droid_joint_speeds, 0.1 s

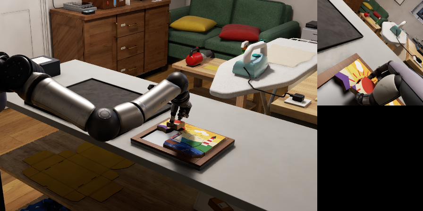R joints 144 115 52 87 -98 -69 -5, 380 -539 898, -1 18 -98, 97 -25 -5, 23, tips 13 13 104, 12 61 105, 6 37 56, -9 36 49. Torso joints 742. Base. Camera -913 -849 1522, 88 26 -39, 29 -96 3

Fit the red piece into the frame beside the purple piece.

[-0.08, -0.04, 0.02, 0.11, -0.16, 0.00, 0.03, 0.90, 0.000, 0.000, 0.000, 0.000, 0.000, 0.000, 0.000, 0.000, 0.000, 0.000, 0.000, 0.000, 0.000, 0.000, 0.000, 0.00]
